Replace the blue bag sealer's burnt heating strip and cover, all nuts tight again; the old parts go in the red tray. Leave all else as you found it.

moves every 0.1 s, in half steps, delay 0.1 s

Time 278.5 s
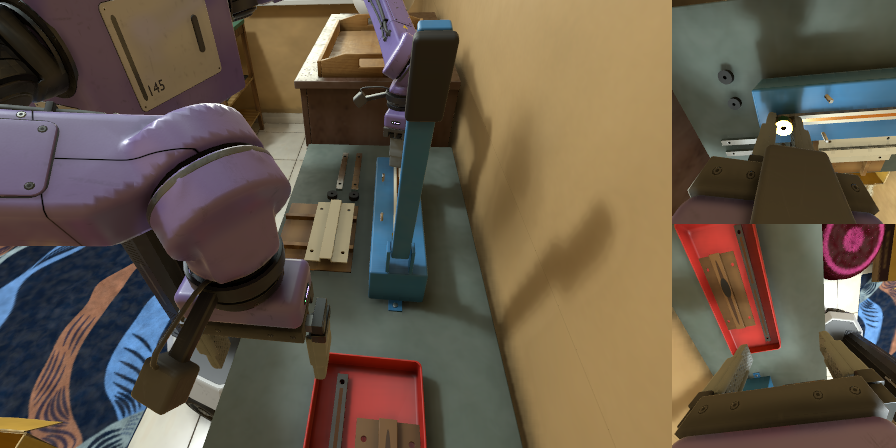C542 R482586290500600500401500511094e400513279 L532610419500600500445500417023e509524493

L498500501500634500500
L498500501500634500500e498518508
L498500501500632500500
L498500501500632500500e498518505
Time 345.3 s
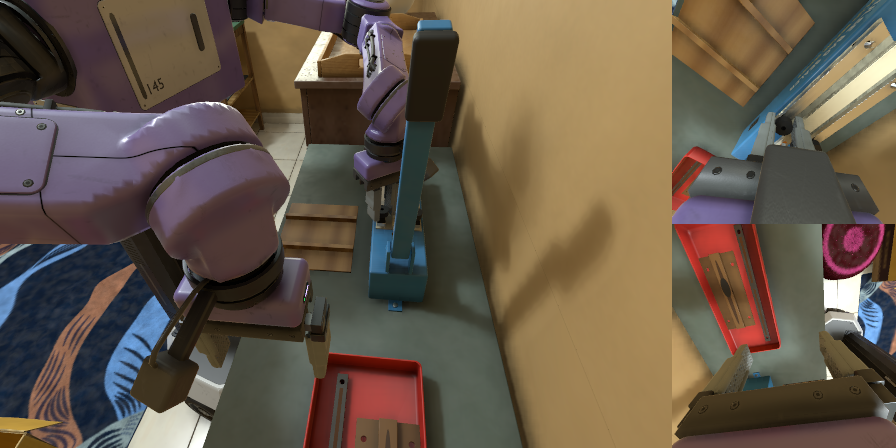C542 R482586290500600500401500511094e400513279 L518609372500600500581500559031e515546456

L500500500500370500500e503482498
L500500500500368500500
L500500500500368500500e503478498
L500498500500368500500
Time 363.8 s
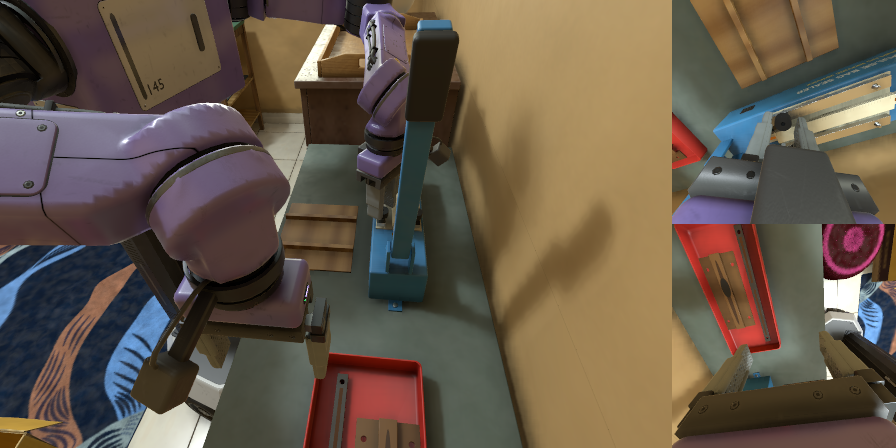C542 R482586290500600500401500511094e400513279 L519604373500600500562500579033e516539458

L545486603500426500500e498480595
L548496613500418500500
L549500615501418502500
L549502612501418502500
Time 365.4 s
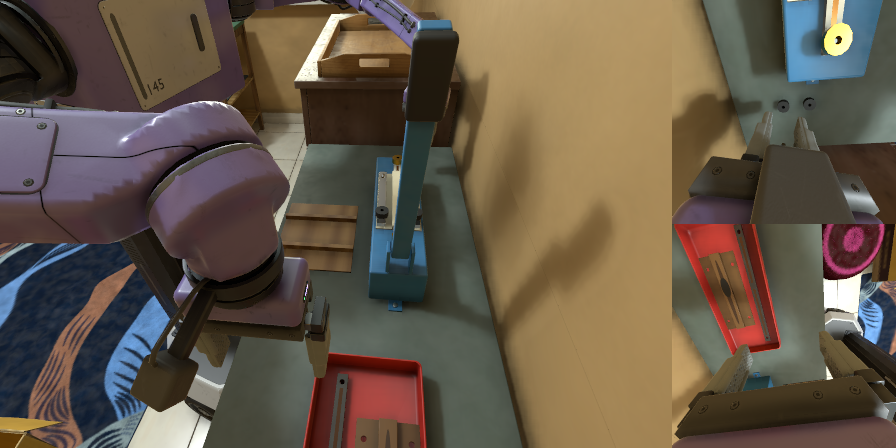C542 R482585290500600500401500511094e400513279 L549615441500600500404500526033e502536506

L500536504500476500500
hold
hold
hold
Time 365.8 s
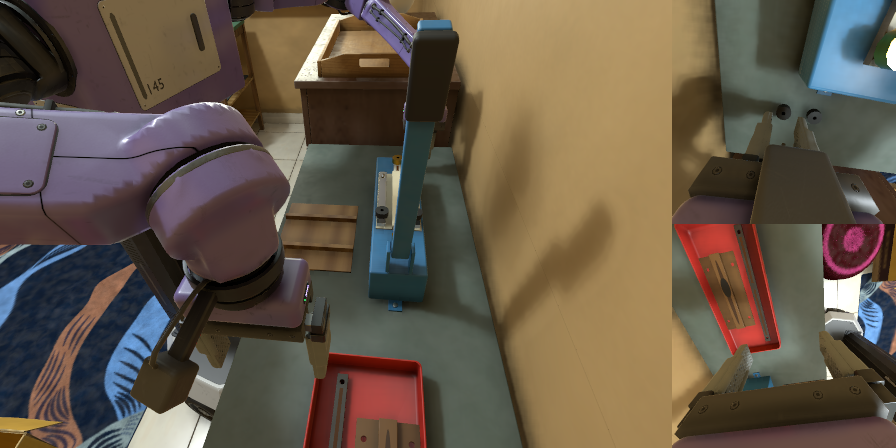C542 R482586290500600500401500511094e400513279 L549621442500600500401500512033e502537505

hold
hold
hold
L501500497
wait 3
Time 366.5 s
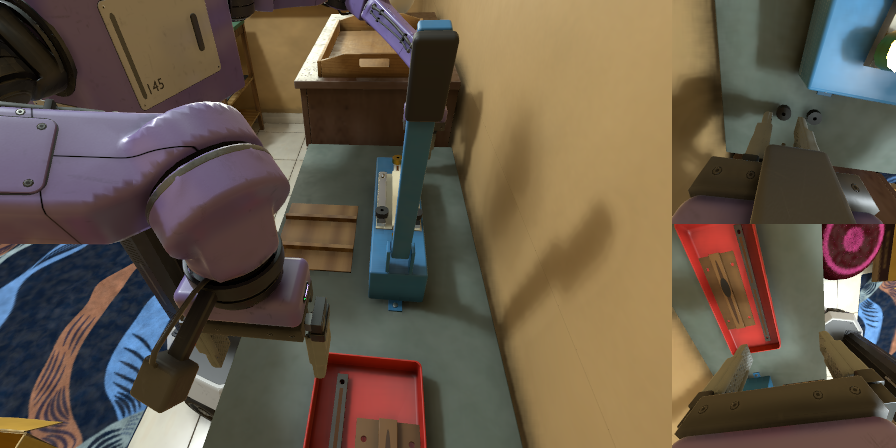C542 R482586290500600500401500511094e400513279 L549621442500600500401500512033e503537505

hold
L499514503
L499528503500498500500
L498538501
L500538500
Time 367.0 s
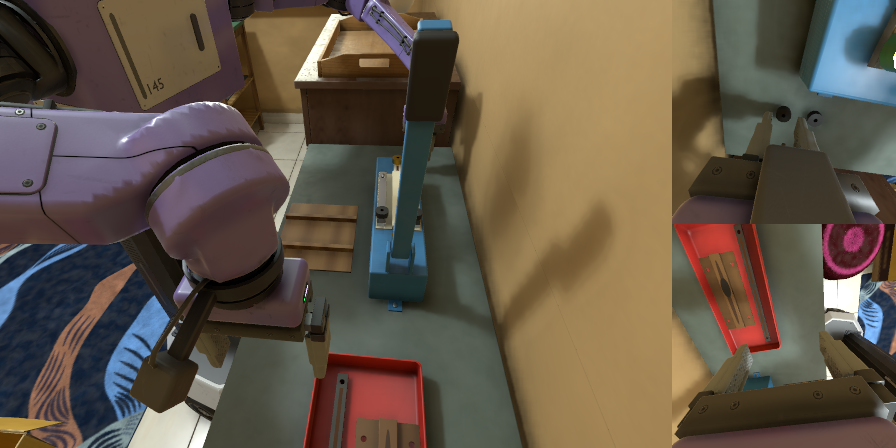C542 R482586290500600500401500511094e400513279 L549624442500600500401500511033e503538504

L500534500
L500530500
L500518500
hold
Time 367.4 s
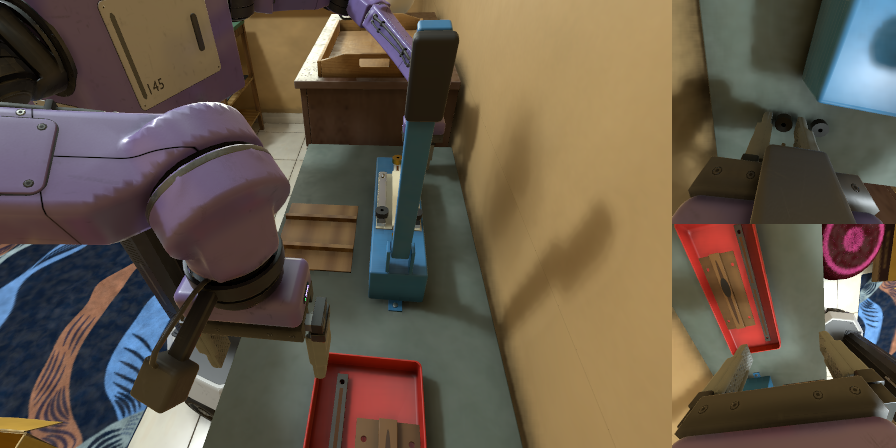C542 R482586290500600500401500511094e400513279 L549630442500600500401500511033e504539503

hold
hold
L498500501500500500486
hold
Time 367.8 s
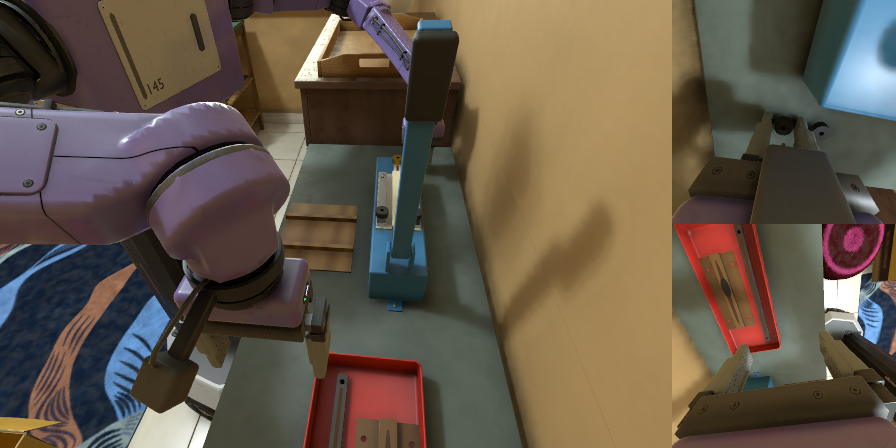C542 R482586290500600500401500511094e400513279 L549631442500600500401500511032e504539503

hold
L500500500
L500494500500500500495
L500480500
L500470500
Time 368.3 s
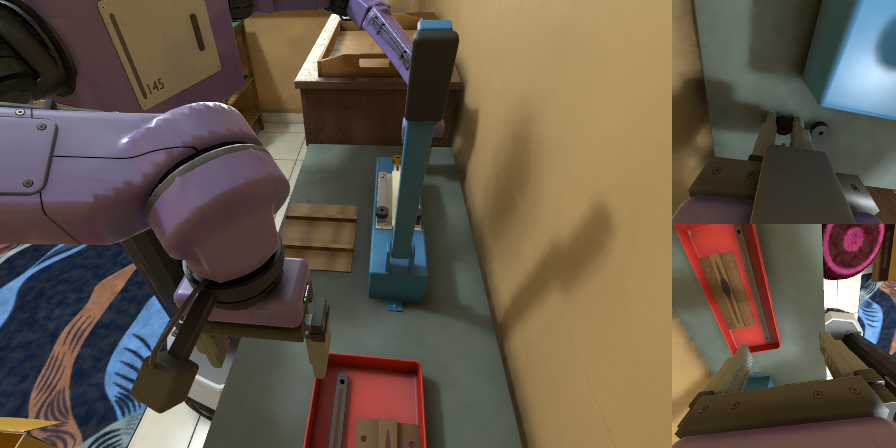C542 R482586290500600500401500511094e400513279 L549630442500600500401500511023e504539503

L500464500
L500472500
L500484500
hold
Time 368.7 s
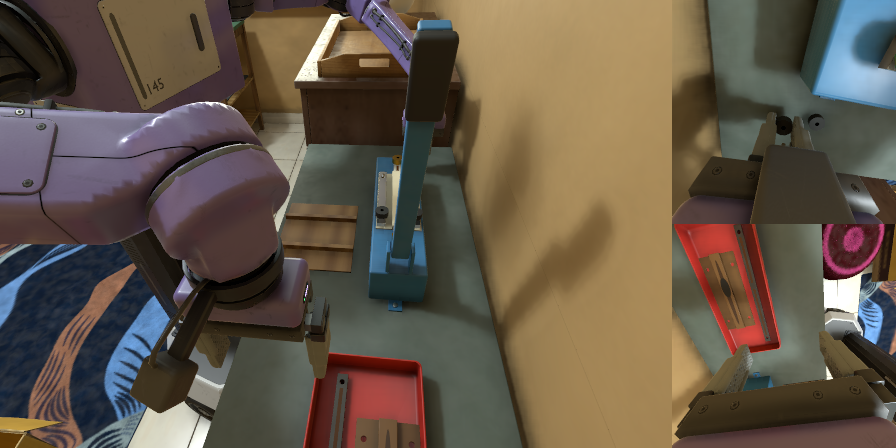C542 R482586290500600500401500511094e400513279 L549625442500600500401500511023e503537504

hold
hold
L499474498500488500500e495496507
L501448497500472500500e492492511
L501424493500438500500
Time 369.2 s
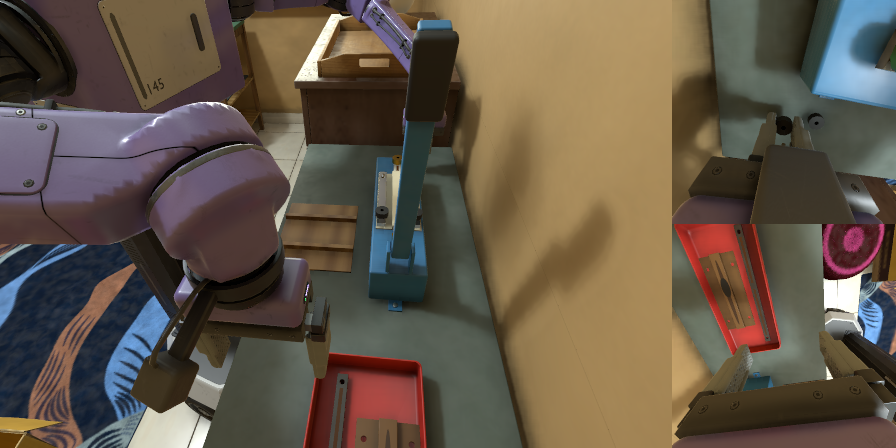C542 R482586290500600500401500511094e400513279 L549622442500600500400500507023e502536505

L499416489500406500500
L495416480500384500500
L492426470500376500500
L489444456501374502500e516476480
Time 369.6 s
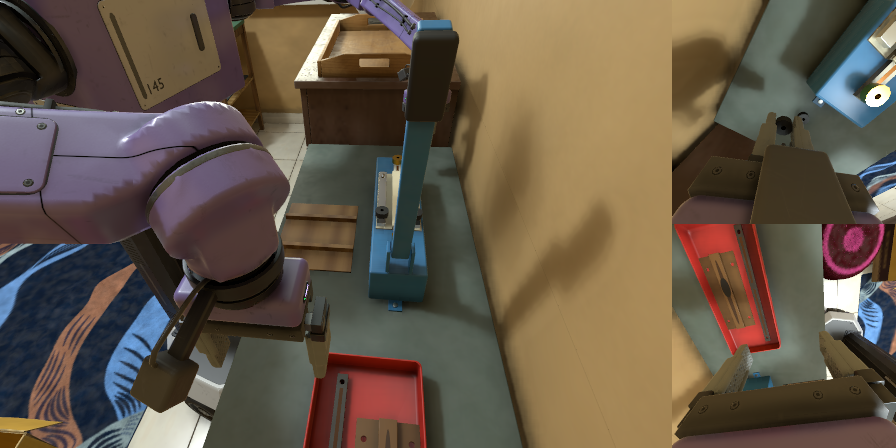C542 R482586290500600500401500511094e400513279 L548608439500600500412500453023e502531506

L484462443501374502500e522482469
L479480427500374500500e528488459
L476490417500374500500
L475496411500374500500
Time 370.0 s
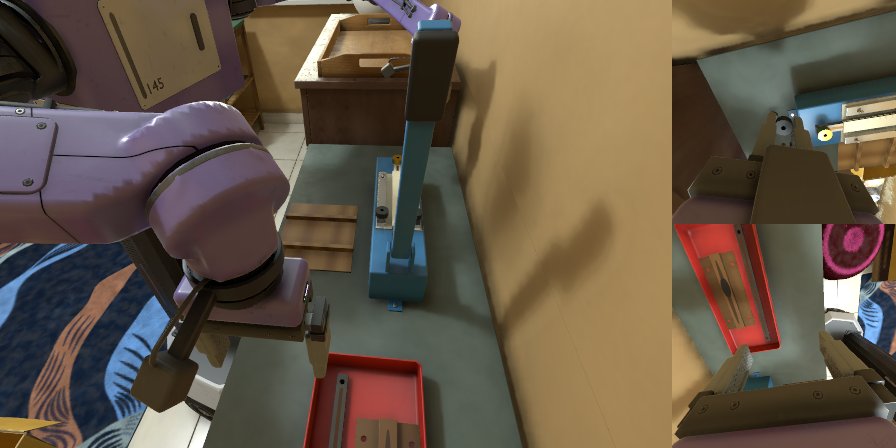C542 R482586290500600500401500511094e400513279 L545602429500600500469500405023e507528499

L474498409498374501500e533478433
L474500409497374499500e529478433
L474500414499378498500e527482430
L478504425500394500500
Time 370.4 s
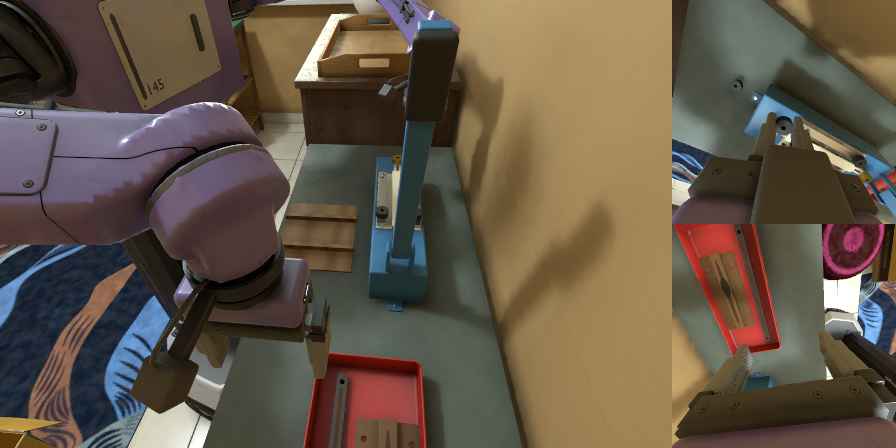C542 R482586290500600500401500511094e400513279 L541602413500600500544500410023e512524487

L483508441500416500500
L489520465498448501500
L495528482
L498524497
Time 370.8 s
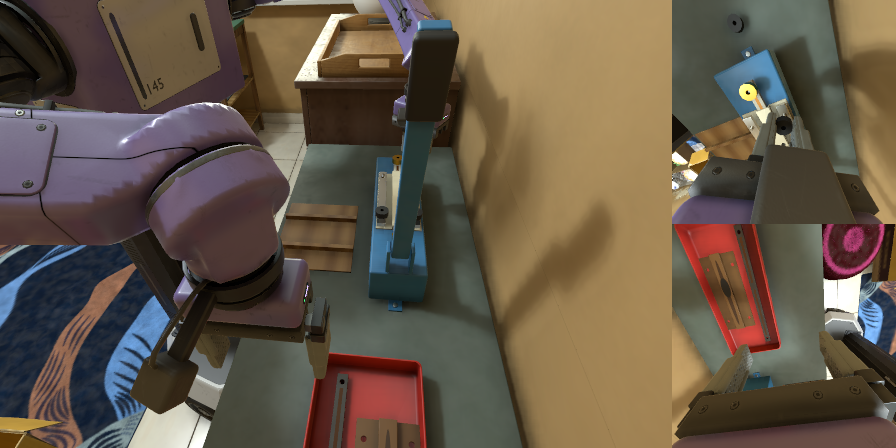C542 R482586290500600500401500511094e400513279 L538604403500600500580500439023e514522479

L500514500
L500504500499500498500
L500500500
hold
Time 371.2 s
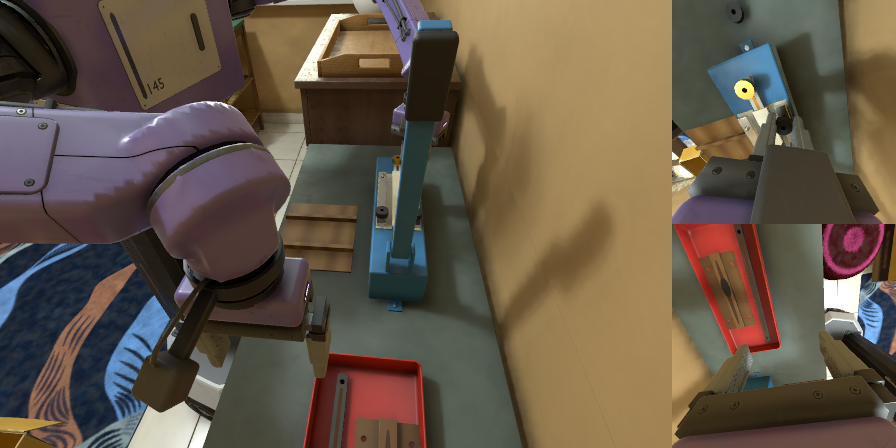C542 R482586290500600500401500511094e400513279 L538606403500600500580500441023e514523479

hold
L500504500
L500510500
L500514500
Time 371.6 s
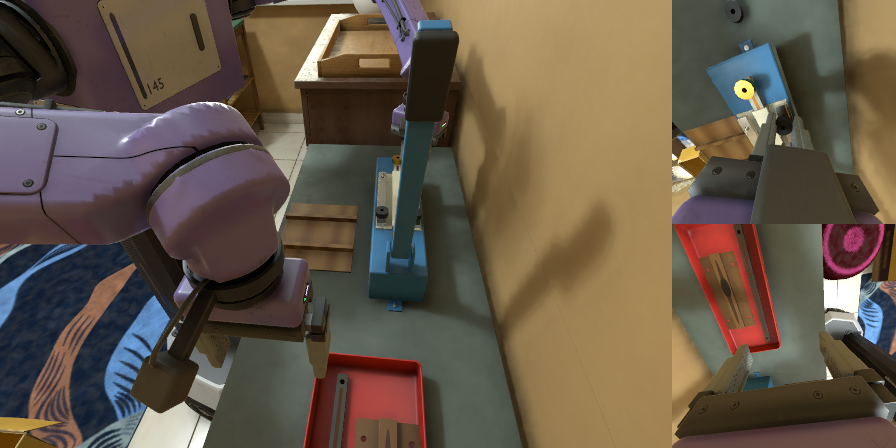C542 R482586290500600500401500511094e400513279 L538607403500600499580500441023e515523479

L500514500
hold
L500504500500506500500e501512502
L500500500500544500500e500516504
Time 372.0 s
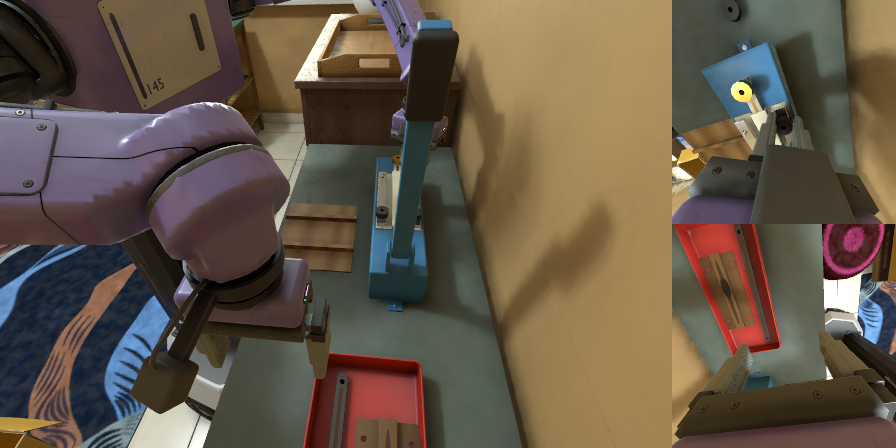C542 R482586290500600500401500511094e400513279 L538609403500600500580500440023e515524478

L500500500500588500500
L500500500500618500500e500522504
L498500501500628500500
L498500501500632500500e499526507
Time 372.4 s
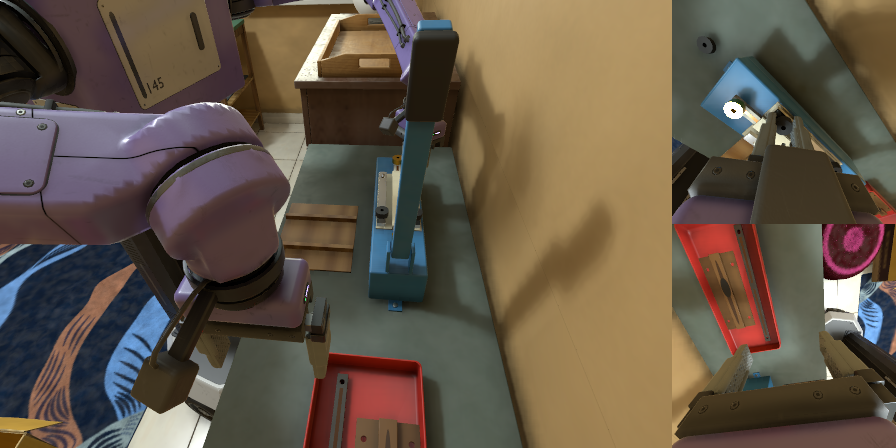C542 R482586290500600500401500511094e400512279 L538609403500600500531500405023e515528480

L498500501500632500500
L498500501500632500500e498522505
L498500501500632500500
L498500501500632500500e497524506
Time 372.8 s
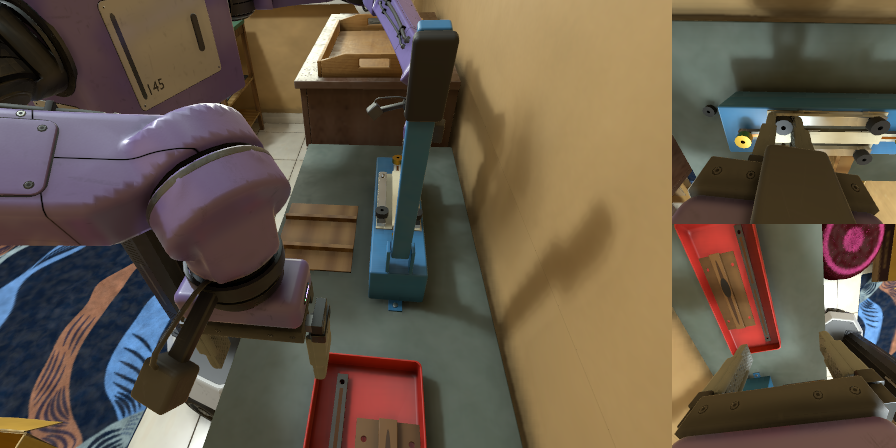C542 R482586290500600500401500511094e400513279 L538609403500600500453500412023e514531481

Re500498500 L498500501500632500500
L498500501500632500500
L499500503499632498500
L499500503499634498500
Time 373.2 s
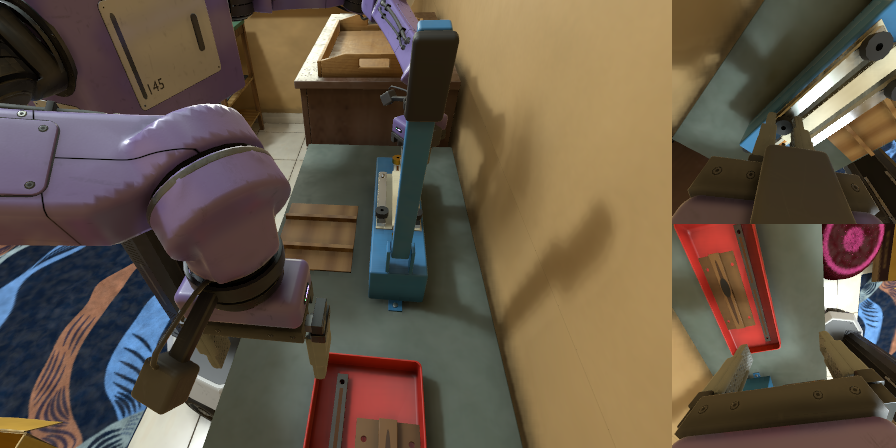C542 R482586290500600500401500511094e400513279 L538609403500600500404499473023e514535481

L499502503499634498500e497516504
L499502503502632499500
L499502503502632499500e497522502
L499502503499632498500
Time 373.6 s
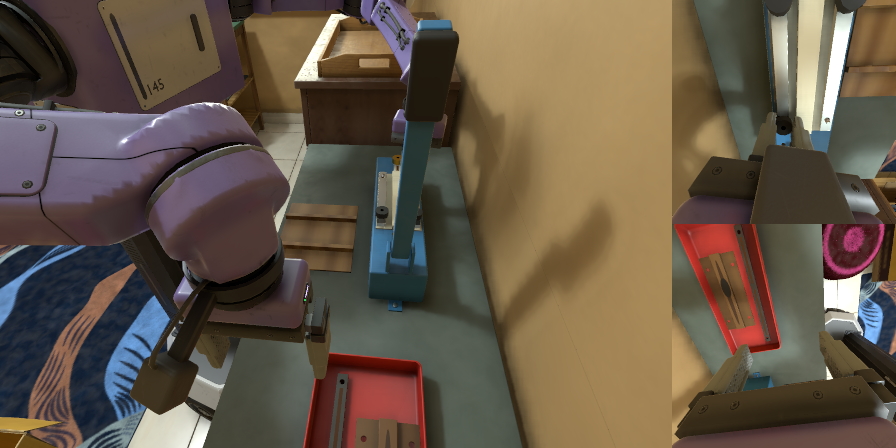C542 R482586290500600500401500511094e400513279 L537609403500600500414500551023e514538482

L501502502499632498500e496522505
L501502502500632500500
L501502502500632500500e497520502
L501502502500632500500
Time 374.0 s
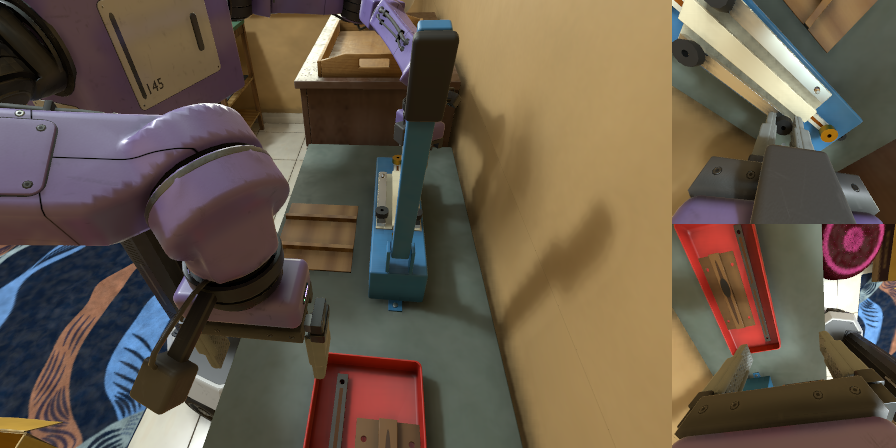C542 R481586290500600500401500511094e400513279 L537609403500600500477500597023e513541482

L501502502499632498500e497518502
L501502502499634498500
L500502500500634500500e495522503
L500502500500632500500
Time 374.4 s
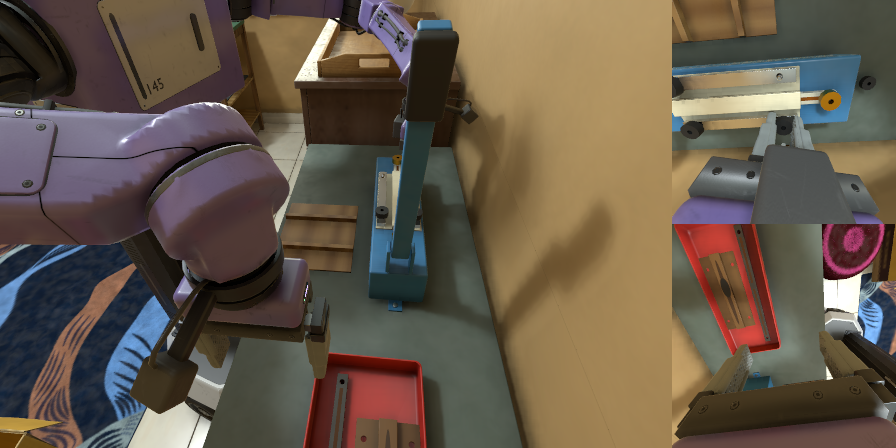C542 R482586290500600500401500511094e400513279 L537609403500600500555500584023e513544482

L500502500500624500500
L500502500500588500500
hold
hold
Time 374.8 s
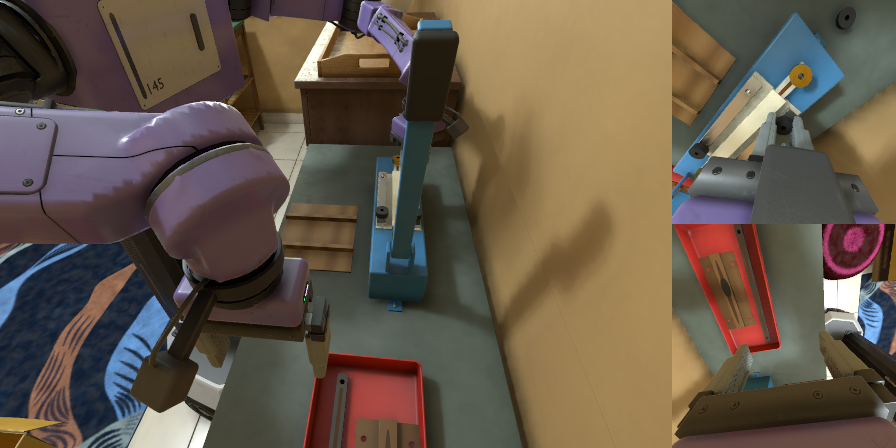C542 R482586290500600500401500511094e400513279 L538609403500600500592500540023e512545483

hold
hold
L500500500500456500510e500502500
L500500500500410500508
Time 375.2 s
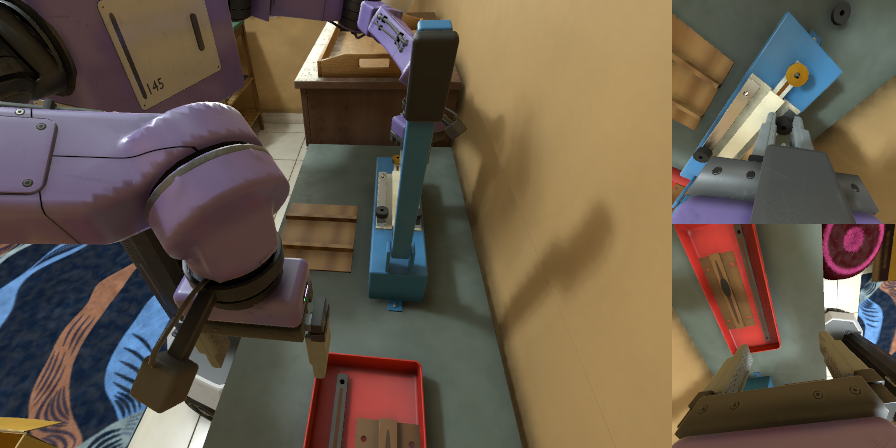C542 R482586290500600500401500511094e400513279 L538609403500600500590500544032e512545482

L500500500500378500500e501492502
L500500500500368500500
L500500500500368500500
L500500500500368500500e503484498
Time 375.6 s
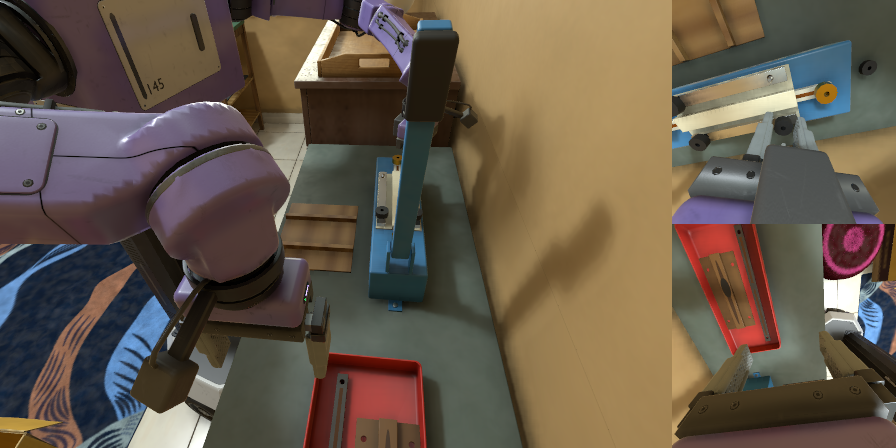C542 R482586290500600500401500511094e400513279 L538609403500600500534500594031e513543482

L500500500500368500500
L500500500500368500500e502490499
L500498500500368500500
L500500500500368500500
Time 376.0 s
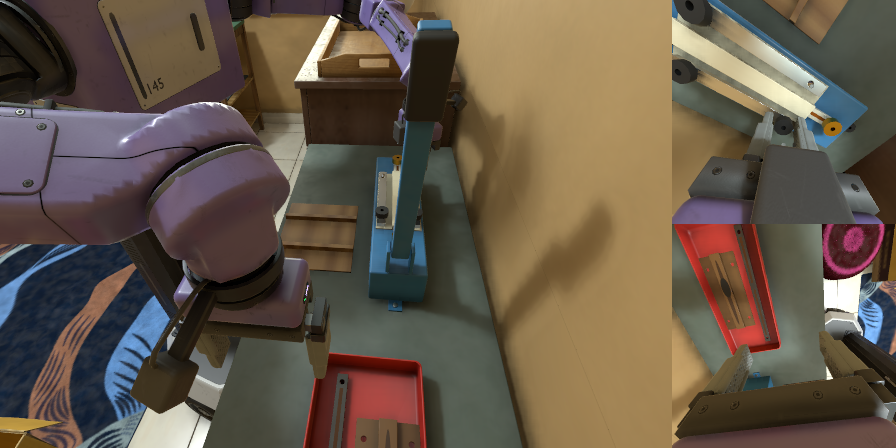C542 R482586290500600500401500511094e400513279 L538609403500600500456500590031e513540482

L500500500500368500500e503484498
L500500500500368500500
L500500500500366500500e502486499
L500498500500366500500
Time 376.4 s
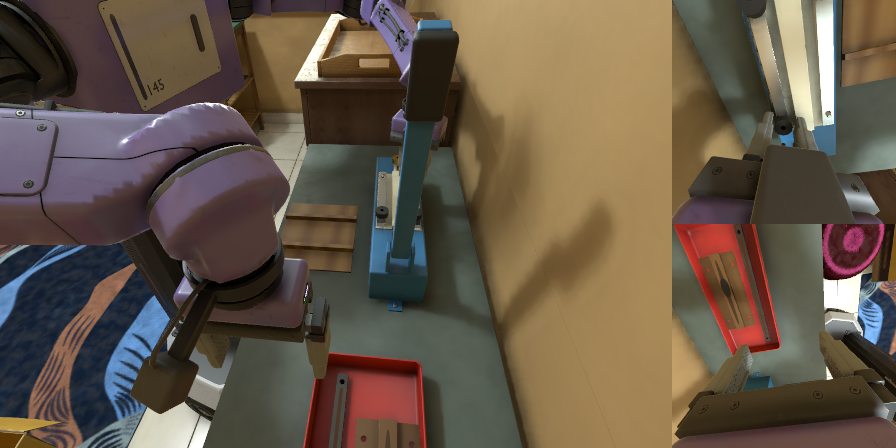C542 R482586290500600500401500511094e400513279 L538609403500600500405500530031e514537482

L500498500500368500500e503482496
L500500500500368500500
L500500500500368500500e503484496
L500500500500368500500
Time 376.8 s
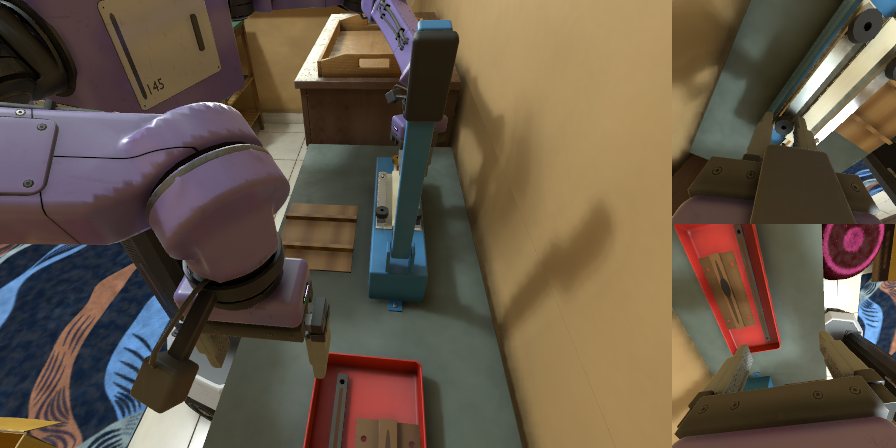C542 R482586290500600500401500511094e400513279 L538609403501600500412500452031e514533481

L498500501498368501500e501484497
L500498500498368501500e503482496
L498500501500368500500e502486495
L500500500500368500500
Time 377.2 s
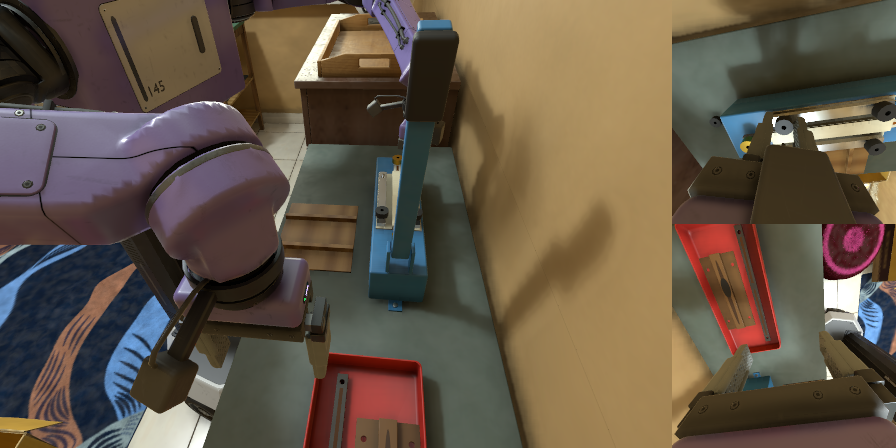C542 R482585290500600500401500511094e400513279 L538609403500600500474500403031e514530480

L500500500500368500500e502484495
L500498500500368500500
L500500500500368500500
L500500500500382500487e501480493
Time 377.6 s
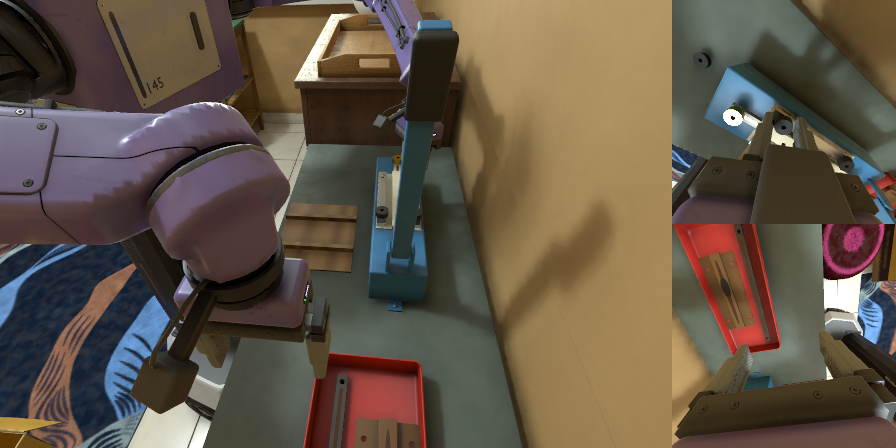C542 R482586290500600500401500511094e400512279 L537609403500600500552500415031e515526479

L500500500498456501500
L500500500498542501500e498510505
L500500500500604500500e499520507
L500500500500628500500
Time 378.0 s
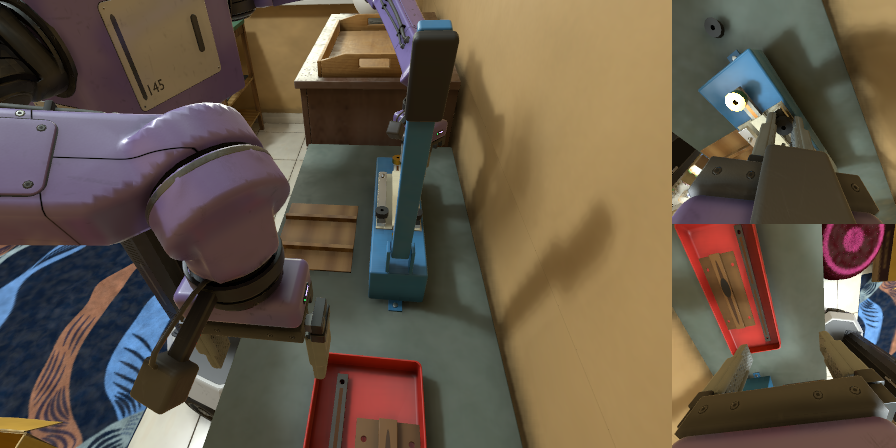C542 R482586290500600500401500511094e400513279 L538609403500600500550500413024e515527479

L500500500500632500500e499522507
L500500500500632500500
L500498500500632500500e496524509
L500498500500632500500
